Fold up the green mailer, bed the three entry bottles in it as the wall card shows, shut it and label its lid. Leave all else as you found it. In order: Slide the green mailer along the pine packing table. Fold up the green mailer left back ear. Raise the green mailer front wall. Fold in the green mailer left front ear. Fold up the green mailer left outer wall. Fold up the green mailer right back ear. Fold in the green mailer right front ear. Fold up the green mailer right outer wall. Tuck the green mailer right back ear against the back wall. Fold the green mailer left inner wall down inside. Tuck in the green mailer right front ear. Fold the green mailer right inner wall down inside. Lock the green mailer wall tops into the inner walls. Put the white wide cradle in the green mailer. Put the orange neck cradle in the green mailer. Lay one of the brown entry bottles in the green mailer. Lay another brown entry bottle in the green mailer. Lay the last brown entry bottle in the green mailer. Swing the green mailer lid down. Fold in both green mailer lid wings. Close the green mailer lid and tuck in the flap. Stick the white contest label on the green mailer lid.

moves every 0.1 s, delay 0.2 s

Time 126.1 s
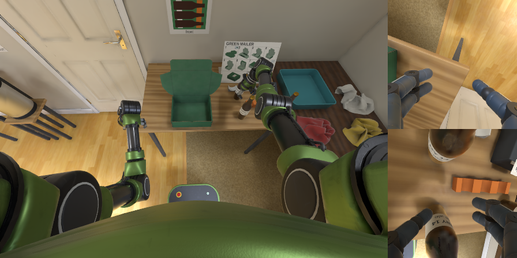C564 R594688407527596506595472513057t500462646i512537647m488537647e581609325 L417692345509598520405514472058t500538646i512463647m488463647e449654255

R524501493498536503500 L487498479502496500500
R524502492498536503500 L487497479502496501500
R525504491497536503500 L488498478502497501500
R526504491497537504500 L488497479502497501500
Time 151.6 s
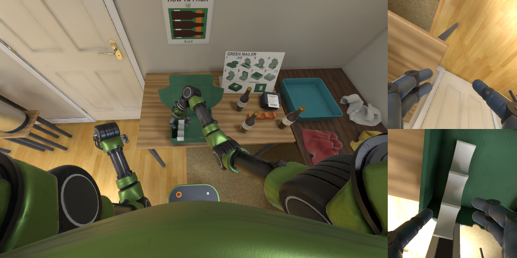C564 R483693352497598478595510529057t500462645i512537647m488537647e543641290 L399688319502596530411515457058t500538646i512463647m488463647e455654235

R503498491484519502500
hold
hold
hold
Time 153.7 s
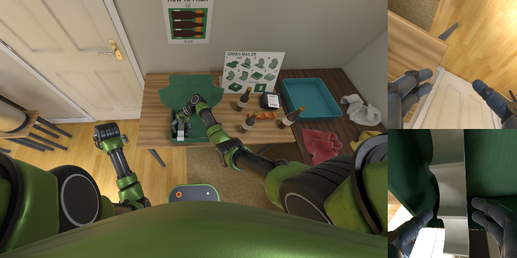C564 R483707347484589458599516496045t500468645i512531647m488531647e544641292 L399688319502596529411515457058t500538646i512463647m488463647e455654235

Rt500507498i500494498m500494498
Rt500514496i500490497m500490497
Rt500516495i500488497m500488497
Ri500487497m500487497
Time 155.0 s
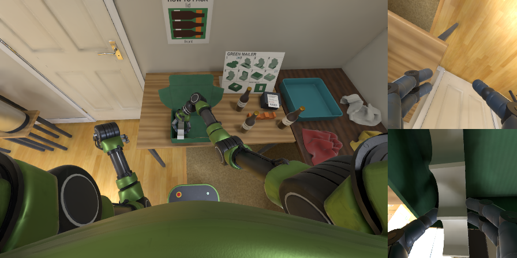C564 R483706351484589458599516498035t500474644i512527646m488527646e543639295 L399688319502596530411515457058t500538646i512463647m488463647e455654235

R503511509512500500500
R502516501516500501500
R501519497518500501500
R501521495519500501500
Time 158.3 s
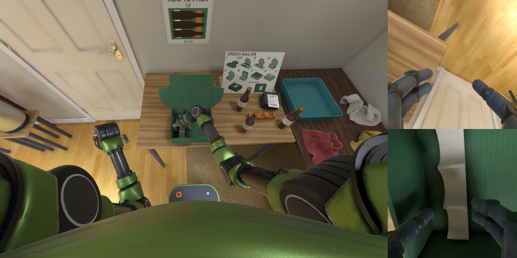C564 R484710354482598503598517506057t500463646i512537646m488537646e550649275 L399688319502596529411515457058t500538646i512463647m488463647e455654235

R529461509500503501500
R547473519501506502500
R561483527501509503500
R567486529502510503500
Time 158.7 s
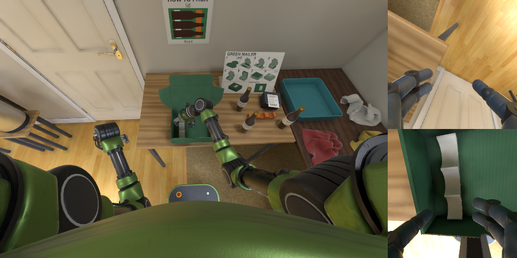C564 R494695358481598504598519502058t500462646i512537646m488537646e553650274 L399688319502596530411515457058t500538646i512463647m488463647e455654235

R568487529502511503500
R568487528502511503500
R568487527502511503500
R568486527502511503500
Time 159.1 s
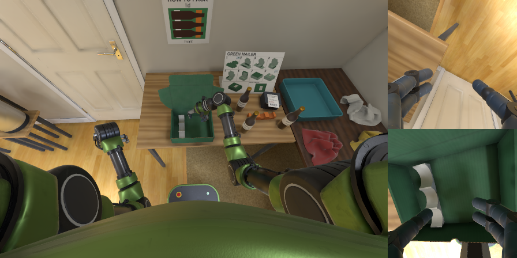C564 R516690368478597509597523490058t500462646i512537646m488537646e558650275 L399688319502596530411515457058t500538646i512463647m488463647e455654235

R569487526502511503500
R569487526502511502500
R570488525502512502500
R570489524501512503500
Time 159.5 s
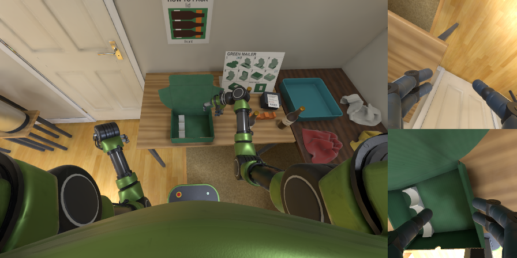C564 R535686376476596513594527480058t500462646i512537646m488537646e564649279 L399688319502596530411515457058t500538646i512463647m488463647e455654235

R570489523501513503500
R570491522501514503500
R572492519501516503500
R573495515500517504500
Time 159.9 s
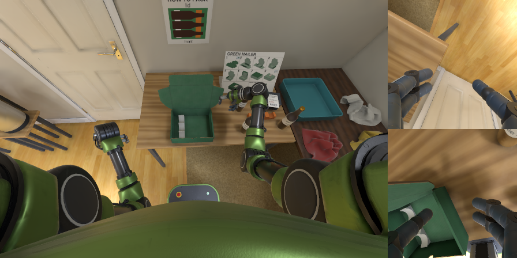C564 R561681385474595519588531465058t500462646i512537646m488537646e572646285 L399688319502596530411515457058t500538646i512463647m488463647e455654235

R574498508499520505500
R574503501498522506500
R572510494497526507500
R570517490496529508500
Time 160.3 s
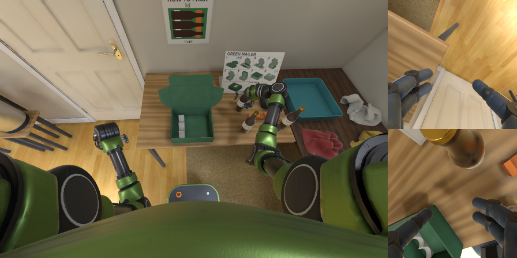C564 R585680388473593524576536445058t500462646i512537646m488537646e580643287 L399688319502596529411515457058t500538646i512463647m488463647e455654235

R564524491495533509500
R557530494494535510500
R550535499493536510500
R545538503492536510500
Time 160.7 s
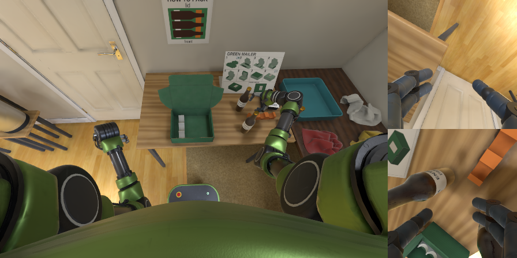C564 R604686386472592528550538423058t500462646i512537646m488537646e586644284 L399688319502596530411515457058t500538646i512463647m488463647e455654235

R541540505492536509500
R537539506493534508500
R526529504495524506500
hold
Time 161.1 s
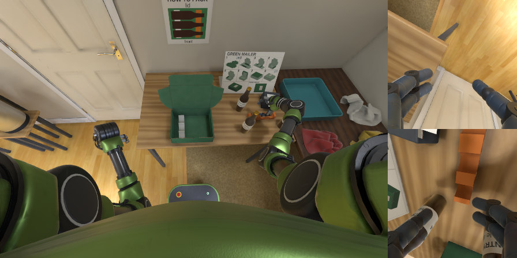C564 R619700387474592530506533406058t500462646i512537646m488537646e589643284 L399688319502596529411515457058t500538646i512463647m488463647e455654235

hold
hold
R501503500
hold
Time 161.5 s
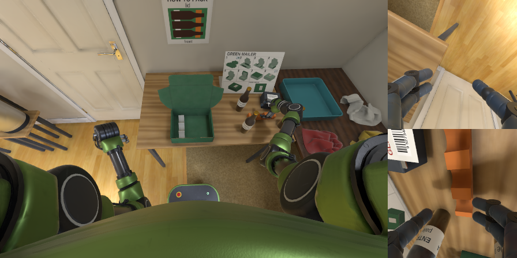C564 R621702387474591531499532405058t500462646i512537646m488537646e590642285 L399688319502596529411515457058t500538646i512463647m488463647e455654235

R501511501
R500524501500501500500
R500535501
R500539501
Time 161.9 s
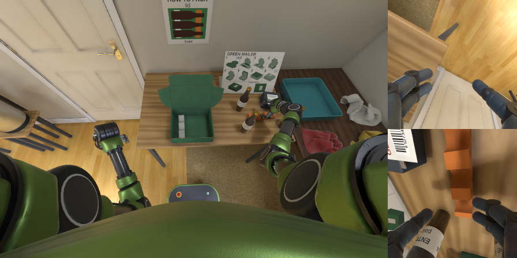C564 R621704387475592531499532405058t500462646i512537646m488537646e590642285 L399688319502596529411515457058t500538646i512463647m488463647e455654235

R501537501
R502535502
R502527502
R502518501
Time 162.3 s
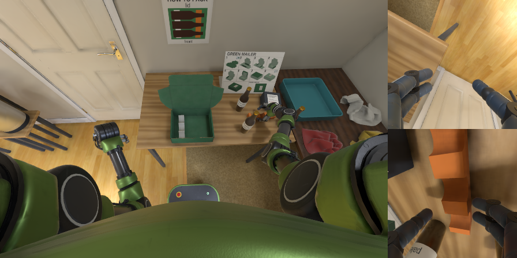C564 R620716387475592531498532405058t500462646i512537646m488537646e592639289 L399688319502596529411515457058t500538646i512463647m488463647e455654235

hold
hold
R502504501
hold
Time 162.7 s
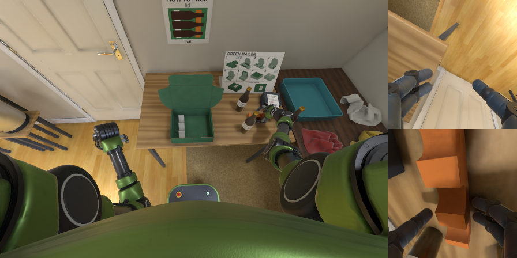C564 R620719387475592531498532405058t500462646i512537646m488537646e593638290 L399688319502596529411515457058t500538646i512463647m488463647e455654235

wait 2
Rt500508500i500492500m500492500
Rt500512500i500488500m500488500
Rt500512500i500488500m500488500
Rt500503500i500498500m500498500
Rt500507498i500495499m500496499
